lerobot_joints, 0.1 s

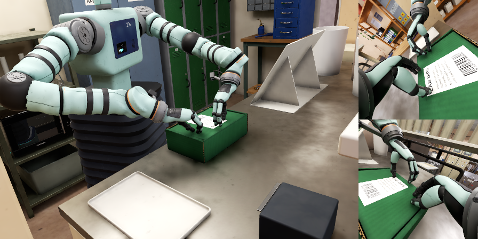R joints 11 77 -39 125 19 -31 102, 414 -255 89, 26 48 -83, 96 -6 26, 6, tips 13 31 104, 17 49 105, 3 49 105. L joints 73 -3 -53 38 113 -69 -39, 479 -184 92, -2 -13 -99, 10 99 -14, 50, tips 14 -8 105, 18 -70 105, 4 -70 105. Torso joints 372. Base. Camera 666 -988 456, -35 85 -39, 94 34 -9
{"right_j1.pos": 11.1, "right_j2.pos": 76.7, "right_j3.pos": -38.6, "right_j4.pos": 124.7, "right_j5.pos": 19.5, "right_j6.pos": -30.7, "right_j7.pos": 101.5, "right_grip.pos": 7, "right_thumb_x.pos": 12.5, "right_thumb_y.pos": 30.7, "right_thumb_z.pos": 104.2, "right_index_x.pos": 17.5, "right_index_y.pos": 48.6, "right_index_z.pos": 105.0, "right_middle_x.pos": 3.3, "right_middle_y.pos": 49.2, "right_middle_z.pos": 105.2, "left_j1.pos": 73.4, "left_j2.pos": -3.1, "left_j3.pos": -53.3, "left_j4.pos": 37.7, "left_j5.pos": 112.6, "left_j6.pos": -69.0, "left_j7.pos": -39.0, "left_grip.pos": 62, "left_thumb_x.pos": 13.6, "left_thumb_y.pos": -7.6, "left_thumb_z.pos": 104.6, "left_index_x.pos": 17.9, "left_index_y.pos": -69.8, "left_index_z.pos": 105.3, "left_middle_x.pos": 3.6, "left_middle_y.pos": -70.3, "left_middle_z.pos": 105.5, "t1.pos": 372.3, "forward.pos": 0.0, "left.pos": 0.0, "turn_left.pos": 0.0}

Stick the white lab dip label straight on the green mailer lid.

{"right_j1.pos": 11.3, "right_j2.pos": 76.1, "right_j3.pos": -39.1, "right_j4.pos": 124.1, "right_j5.pos": 19.5, "right_j6.pos": -30.6, "right_j7.pos": 101.2, "right_grip.pos": 11, "right_thumb_x.pos": 10.4, "right_thumb_y.pos": 27.6, "right_thumb_z.pos": 105.0, "right_index_x.pos": 18.0, "right_index_y.pos": 48.1, "right_index_z.pos": 104.9, "right_middle_x.pos": 2.7, "right_middle_y.pos": 49.9, "right_middle_z.pos": 106.2, "left_j1.pos": 73.7, "left_j2.pos": -4.0, "left_j3.pos": -52.6, "left_j4.pos": 35.2, "left_j5.pos": 112.7, "left_j6.pos": -68.6, "left_j7.pos": -41.3, "left_grip.pos": 61, "left_thumb_x.pos": 7.8, "left_thumb_y.pos": -8.8, "left_thumb_z.pos": 104.6, "left_index_x.pos": 18.3, "left_index_y.pos": -70.1, "left_index_z.pos": 105.3, "left_middle_x.pos": 3.6, "left_middle_y.pos": -69.6, "left_middle_z.pos": 105.2, "t1.pos": 371.8, "forward.pos": 0.0, "left.pos": 0.0, "turn_left.pos": 0.0}
